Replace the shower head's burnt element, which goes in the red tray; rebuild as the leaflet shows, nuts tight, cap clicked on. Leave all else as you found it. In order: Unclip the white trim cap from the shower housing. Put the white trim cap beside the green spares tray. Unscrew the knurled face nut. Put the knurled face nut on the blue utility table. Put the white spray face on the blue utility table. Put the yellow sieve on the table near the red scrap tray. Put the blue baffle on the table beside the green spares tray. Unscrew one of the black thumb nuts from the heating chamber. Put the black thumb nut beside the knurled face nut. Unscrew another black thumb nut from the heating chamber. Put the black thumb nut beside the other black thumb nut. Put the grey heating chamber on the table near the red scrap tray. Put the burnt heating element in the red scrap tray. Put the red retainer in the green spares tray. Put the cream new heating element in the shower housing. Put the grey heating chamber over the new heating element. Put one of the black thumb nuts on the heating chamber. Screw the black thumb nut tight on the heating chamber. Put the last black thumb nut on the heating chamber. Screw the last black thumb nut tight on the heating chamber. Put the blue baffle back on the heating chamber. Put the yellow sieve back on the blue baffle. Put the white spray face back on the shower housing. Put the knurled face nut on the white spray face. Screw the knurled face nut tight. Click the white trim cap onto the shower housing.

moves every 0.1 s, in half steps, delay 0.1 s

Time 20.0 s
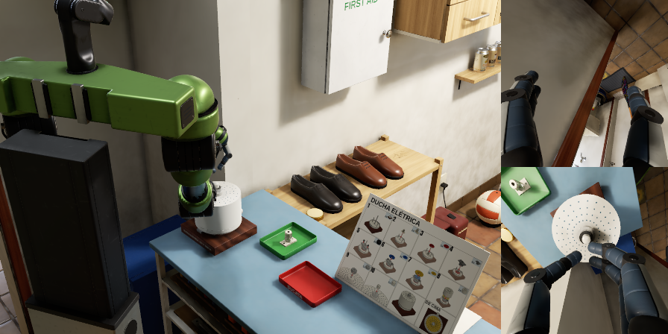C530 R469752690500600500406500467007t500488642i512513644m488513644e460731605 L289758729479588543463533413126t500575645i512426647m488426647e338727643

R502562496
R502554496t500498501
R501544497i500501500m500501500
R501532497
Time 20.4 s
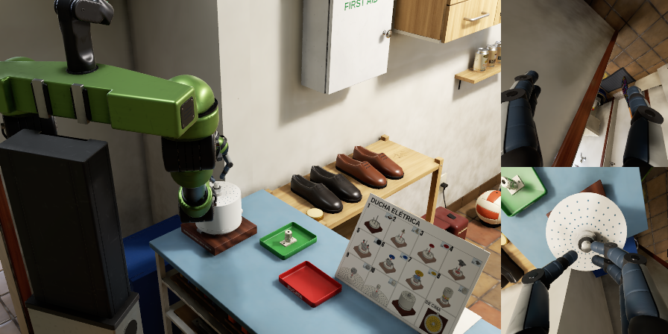C530 R469761690500600500406500467020t500481645i512518647m488518647e461734602 L289758729479588543463533413126t500575645i512426647m488426647e338727643

R501522497
R501516497
hold
R502506496
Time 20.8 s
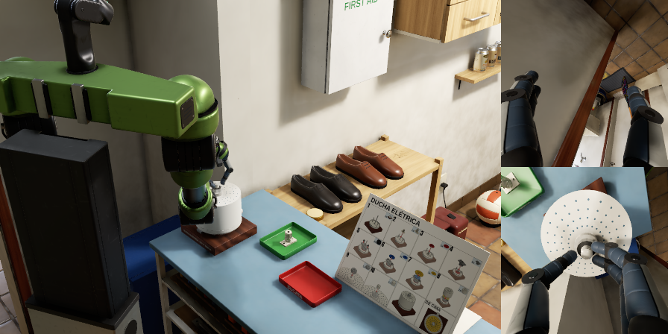C530 R469766690500600500406500467021t500480646i512518647m488518647e461734601 L289758729479588543463533413126t500575645i512426647m488426647e338727643

hold
hold
hold
Rt500505500i500496500m500496500
Rt500506500i500495500m500495500
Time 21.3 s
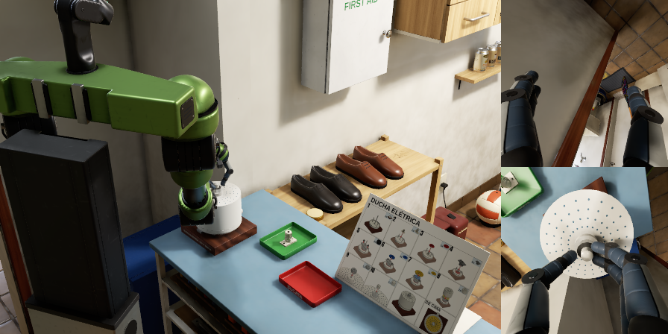C530 R469767690500600500406500467021t500480646i512518647m488518647e461735601 L289758729479588543463533413126t500575645i512426647m488426647e338727643

Ri500495500m500495500
Rt500506500i500495500m500495500
Rt500506500i500495500m500499500
Rt500501500i500499500m500499500
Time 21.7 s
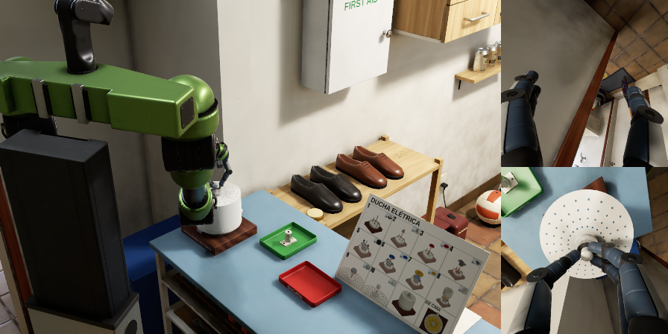C530 R469767690500600500406500467011t500486646i512514647m488514647e461735601 L289758729479588543463533413126t500575645i512426647m488426647e338727643

Rt500514493i500489495m500488495
Rt500526484i500479489m500477489
Rt500534475i500471483m500470483
Rt500533477i500473485m500472484
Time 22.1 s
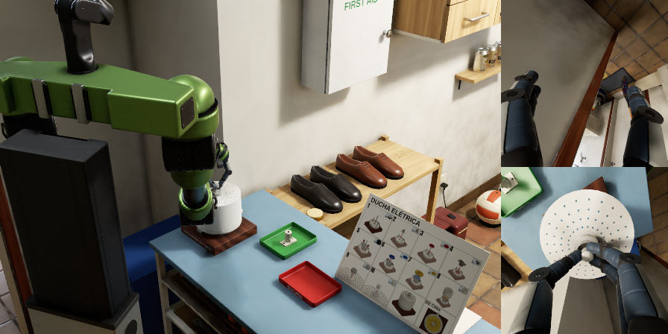C530 R469767690500600500406500467005t500490645i512511646m488512646e461735601 L289758729479588543463533413126t500575645i512426647m488426647e338727643

Rm500472485
Rt500529480i500473485m500471484
Rt500529481
hold
hold
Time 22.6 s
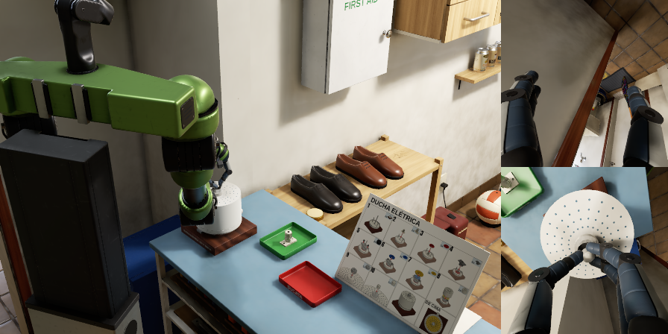C530 R469767690500600500406500467003t500492643i512511646m488512646e461735601 L289758729479588543463533413126t500575645i512426647m488426647e338727643

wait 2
R501496497
R501494497
R501490497
R501488497
R501488497
R501488497
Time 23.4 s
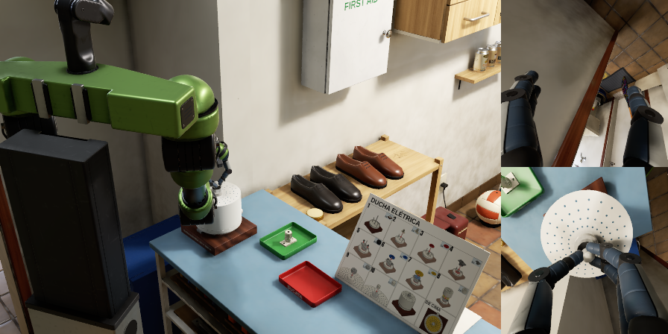C530 R469766690500600500406500467003t500492643i512511646m488513646e461735601 L289758729479588543463533413126t500575645i512426647m488426647e338727643

R501490497
R501490497
R501488497t500529482m500470483
R501488497
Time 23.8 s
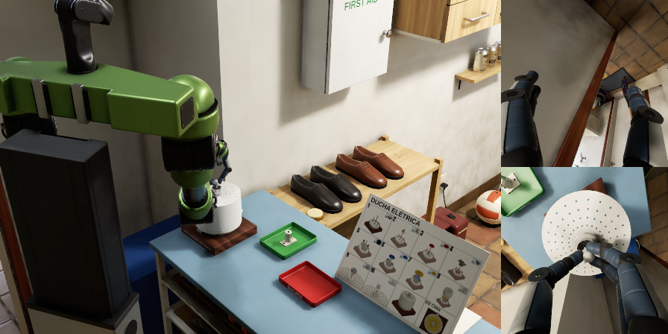C530 R469764690500600500406500467003t500492643i512511646m488513646e461734601 L289758729479588543463533413126t500575645i512426647m488426647e338727643

hold
hold
hold
hold
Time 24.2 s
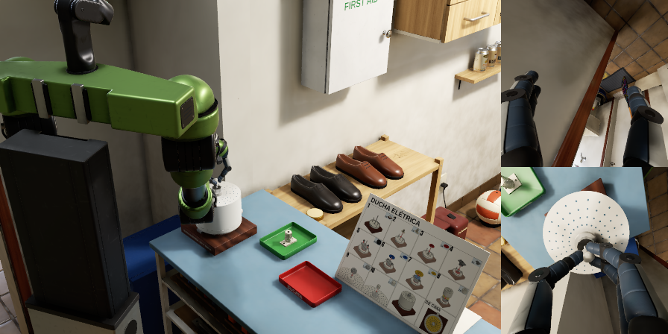C530 R469763690500600500406500467003t500492643i512511646m488512646e461734602 L289758729479588543463533413126t500575645i512426647m488426647e338727643

R502500496t500524486i500476488m500474487
R502504496t500519491i500481491m500478490
Rt500514494i500485493m500482492
R502506496t500512495i500487494m500485493
Rt500511496i500488495m500486494
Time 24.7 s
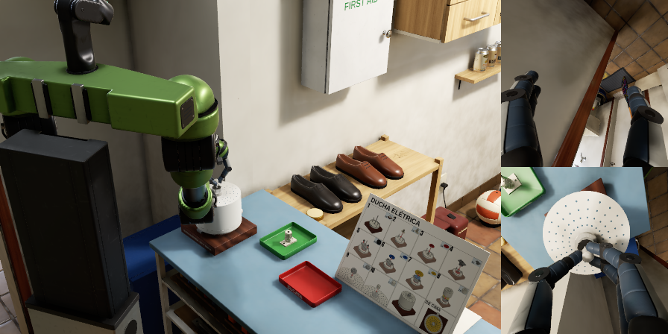C530 R469764690500600500406500467005t500490644i512511646m488512646e461734602 L289758729479588543463533413126t500575645i512426647m488426647e338727643

Rt500510496i500489496m500487495
Rt500509496i500490496m500488495
Rt500509496i500491496m500489495
Rt500509497i500491497m500489496
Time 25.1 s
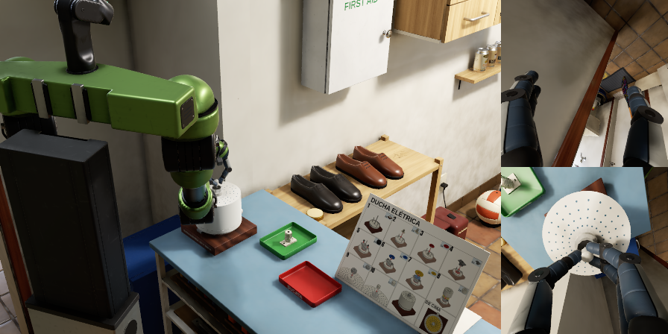C530 R469764690500600500406500467006t500489645i512511646m488512646e461734601 L289758729479588543463533413126t500575645i512426647m488426647e338727643

R501498497t500509497i500492497m500490496
Rt500507498i500494498m500492497
Rt500503499i500498499m500498499
Rt500500499i500501500m500501500
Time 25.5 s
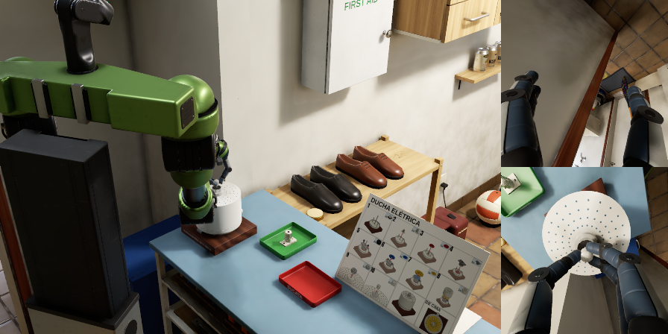C530 R469764690500600500406500467006t500488645i512511646m488512646e461734601 L289758729479588543463533413126t500575645i512426647m488426647e338727643

Rt500498499i500502500m500502500
Rt500497500i500503500m500503500
Rt500496500i500504500m500504500
Rt500493500i500507500m500507500
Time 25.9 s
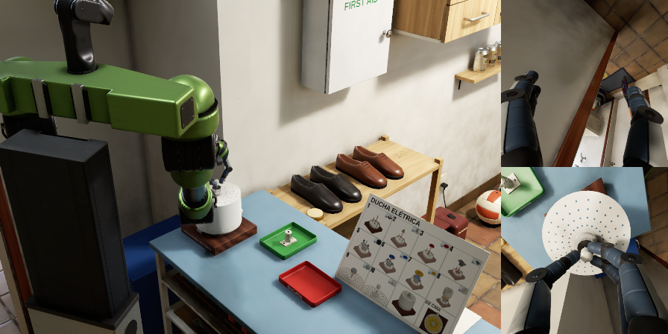C530 R469764690500600500406500467012t500485645i512514646m488515646e461734601 L289758729479588543463533413126t500575645i512426647m488426647e338727643

Rt500494500m500505500
Rm500503500
hold
hold
hold
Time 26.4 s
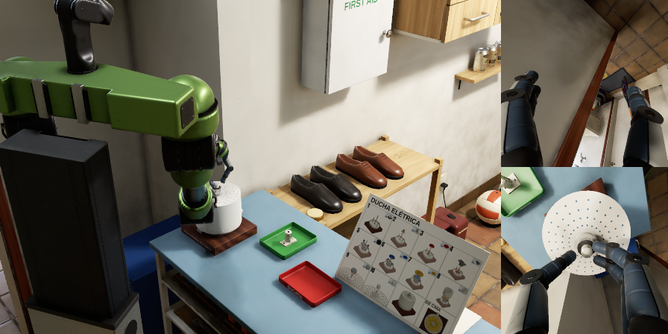C530 R469764690500600500406500467024t500479645i512520646m488520646e461734601 L289758729479588543463533413126t500575645i512426647m488426647e338727643

R501504497t500502500i500498500m500499500
R501508497t500510497i500492498m500492498
R501512497501500502500t500504499i500497499m500497499
R501510497t500512496i500491497m500490497
R502508496t500495502i500503501m500503501
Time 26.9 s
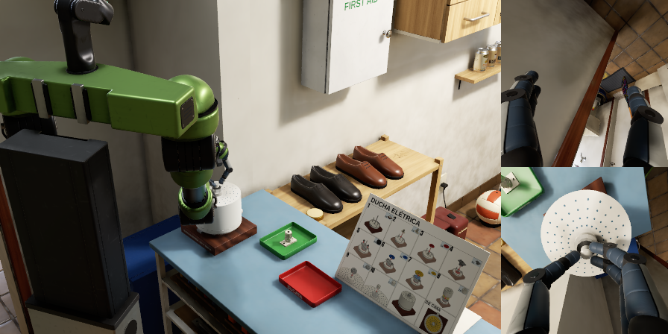C530 R469766690500600500406500467013t500485644i512515645m488516645e461734601 L289758729479588543463533413126t500575645i512426647m488426647e338727643

R502506496
Rt500492503i500505502m500505502
Rt500496501
Rt500499500
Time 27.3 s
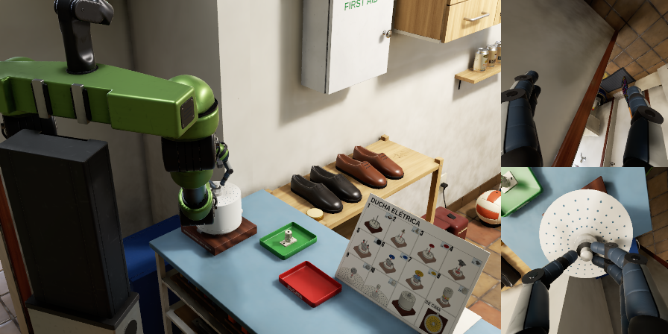C530 R469767690500600500406500467021t500480646i512518646m488518646e461735601 L289758729479588543463533413126t500575645i512426647m488426647e338727643

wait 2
Rt500505500i500495500m500495500
hold
Rt500505500i500495500m500495500
Rt500505500i500495500m500495500
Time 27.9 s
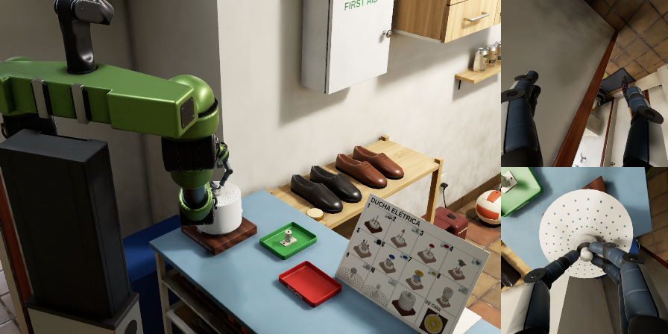C530 R469767690500600500406500467014t500484645i512515647m488515647e461735601 L289758729479588543463533413126t500575645i512426647m488426647e338727643

Rt500505500i500495500m500495500
Rt500502500i500495500m500494500
Rt500507497i500494498m500494498
Rt500521489i500484492m500484492
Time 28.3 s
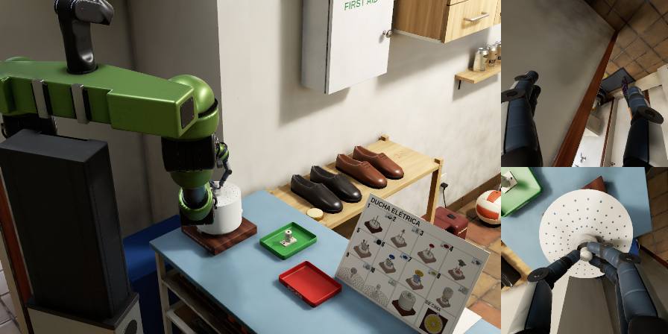C530 R469767690500600500406500467009t500486646i512512647m488512648e461735601 L289758729479588543463533413126t500575645i512426647m488426647e338727643

Rt500533478i500474485m500474485
Rt500534476i500472483m500472483
Rt500533478i500472484m500472484
Rt500531480i500471483m500471483
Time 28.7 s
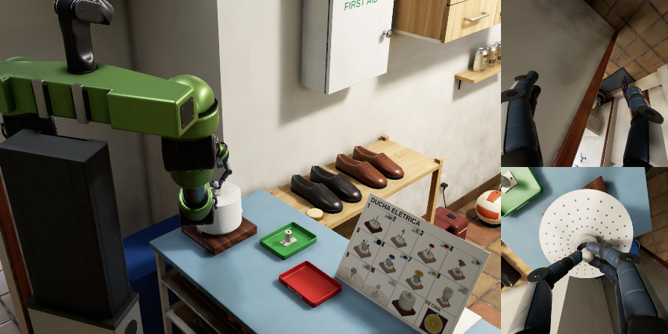C530 R469767690500600500406500467003t500491643i512511646m488511646e461735601 L289758729479588543463533413126t500575645i512426647m488426647e338727643

Rt500530481m500470483
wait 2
R501498497
hold
R501494497
hold
R501490497
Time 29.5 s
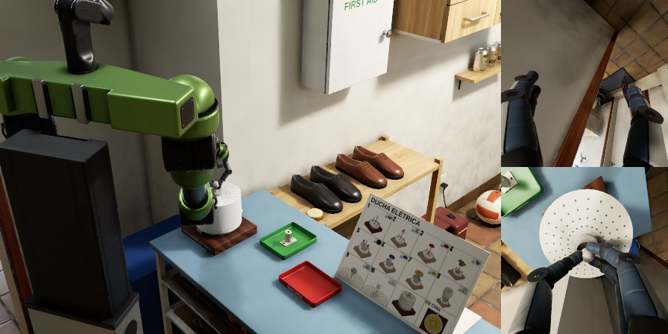C530 R469766690500600500406500467003t500491643i512511646m488511646e461735601 L289758729479588543463533413126t500575645i512426647m488426647e338727643

R501490497
R502488496t500529482i500470483m500470482
R502490496
R502488496
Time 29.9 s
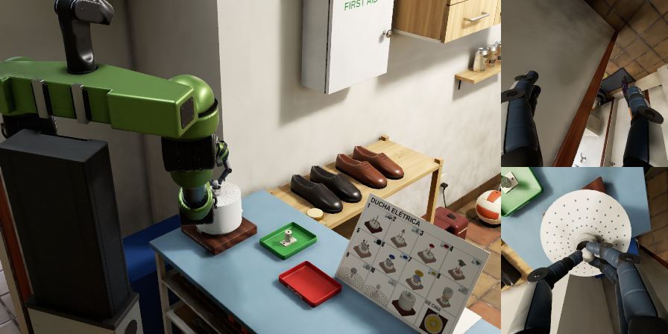C530 R469765690500600500406500467003t500491643i512511646m488511646e461734601 L289758729479588543463533413126t500575645i512426647m488426647e338727643

R501488497
R501488497
R501490497
hold
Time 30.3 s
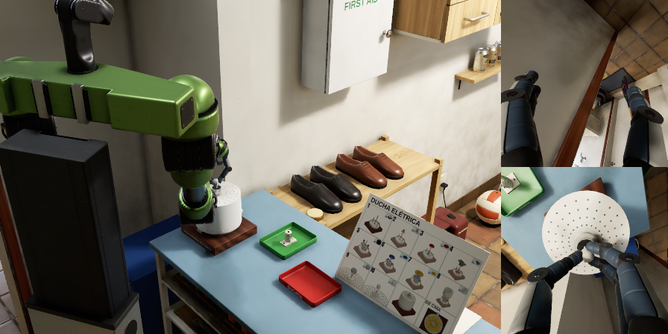C530 R469764690500600500406500467003t500491643i512511646m488511646e461734601 L289758729479588543463533413126t500575645i512426647m488426647e338727643

hold
hold
hold
R504480495t500524487i500474486m500474486
R508462490t500519491i500478489m500478488
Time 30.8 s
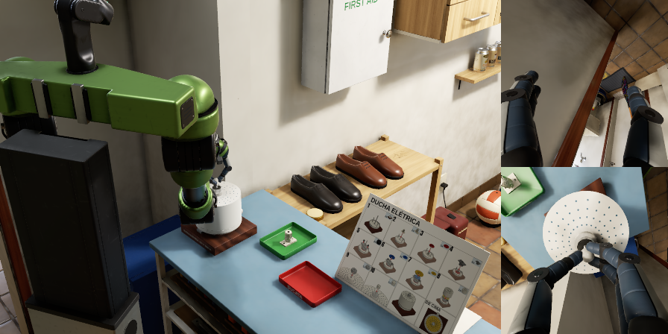C530 R469763690500600500406500467003t500491643i512511646m488511646e461734602 L289758729479588543463533413126t500575645i512426647m488426647e338727643

R527454467t500514495i500483492m500482492
R548462440t500512496i500485493m500485493
R569488413t500511496i500487494m500487494
R579516400t500511496i500488495m500488495
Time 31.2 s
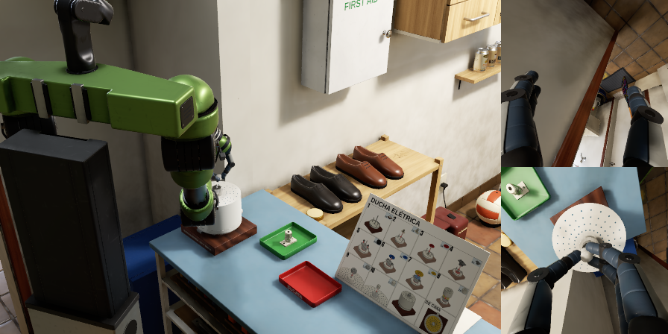C530 R473757685500600500406500467005t500488645i512510646m488510646e462735600 L289758729479588543463533413126t500575645i512426647m488426647e338727643

R577550401t500510496i500490495m500490495
R571578409i500490496
R557602425t500509497i500491496m500491496
R546620441
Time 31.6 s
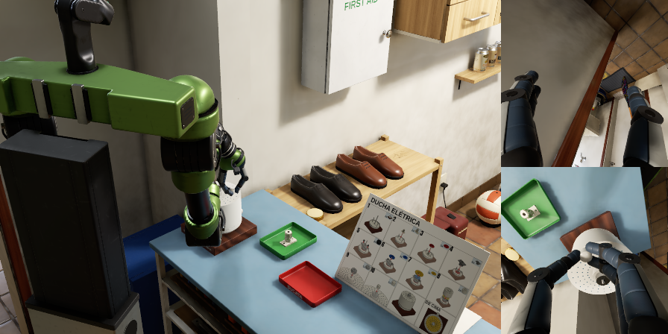C530 R485765670499600500406500467006t500488645i512510646m488510646e466743587 L289758729479588543463533413126t500575645i512426647m488426647e338727643

R535630455
R530636461i500492497m500492497
R524640466
R522638470
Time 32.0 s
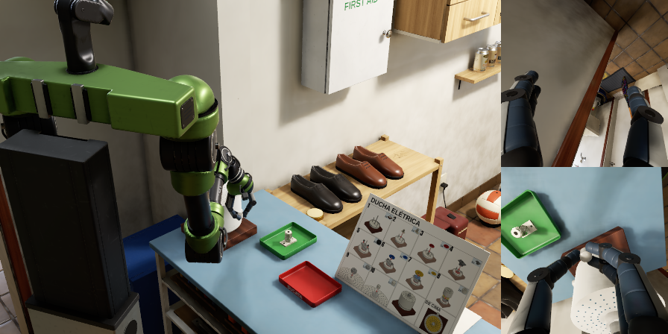C530 R490785663500600500406500467006t500487645i512510646m488510646e468747574 L289758729479588543463533413126t500575645i512426647m488426647e338727643

R519630474
R515618479
R511598484t500509497
R507576489
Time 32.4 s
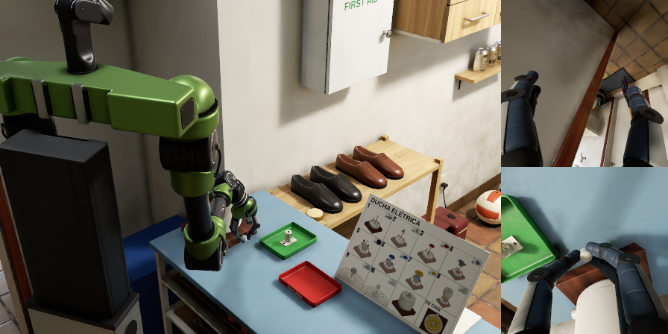C530 R493805660500600500406499467006t500487645i512510646m488510646e468749568 L289758729479588543463533413126t500575645i512426647m488426647e338727643

R503554493
R502538496
R501526497
R501520497t500507498i500494498m500494498
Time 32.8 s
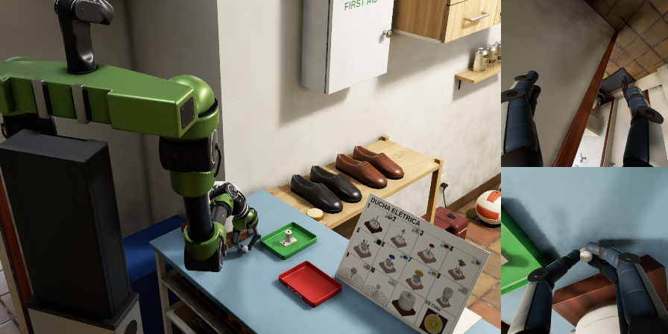C530 R494814659500600500406500467006t500487646i512510646m488510646e468749567 L289758729479588543463533413126t500575645i512426647m488426647e338727643

Rt500502499i500498499m500498499
Rt500499500i500501500m500501500
Rt500498500i500502500m500502500
Rt500496500i500503500m500503500
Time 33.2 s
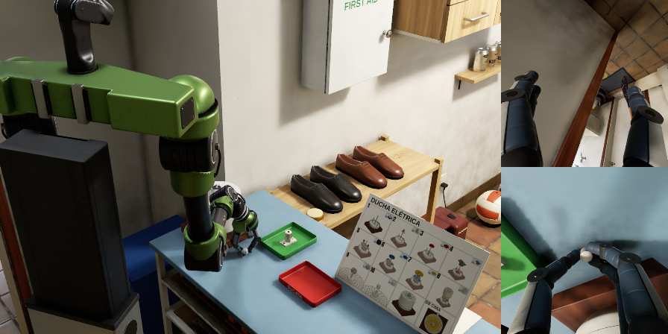C530 R493816659500600500406500467009t500486646i512512646m488512646e468749567 L289758729479588543463533413126t500575645i512426647m488426647e338727643

Rt500495500i500504500m500504500
Rt500489500i500511500m500511500
Rt500488500i500509500m500509500
Rt500489500
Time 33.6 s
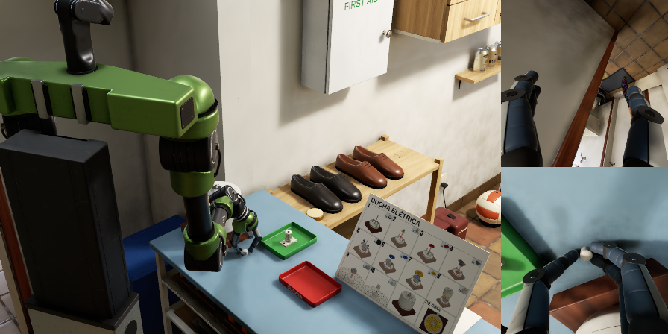C530 R493816659500600500406500467021t500480645i512518647m488518646e468749567 L289758729479588543463533413126t500575645i512426647m488426647e338727643

Rt500492500
hold
Rt500498500
Rt500502499i500498499m500498499
Rt500508499i500495499m500495499
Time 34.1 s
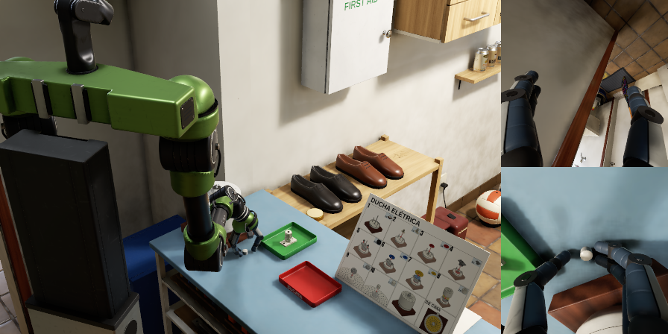C530 R493816659500600500406500467035t500471645i512523646m488523646e468749567 L289758729479588543463533413126t500575645i512426647m488426647e338727643

Rt500512497i500492498m500492498
hold
Rt500499501i500504501m500504501
R502494499t500492503i500510502m500510502
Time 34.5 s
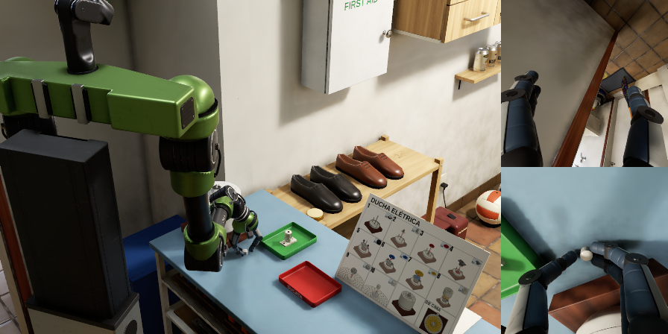C530 R494817659500600500406500467017t500482643i512516645m488516645e468749567 L289758729479588543463533413126t500575645i512426647m488426647e338727643

R502474499t500491503m500511502
R502448499t500494501
R498410501i500503500
R494382506
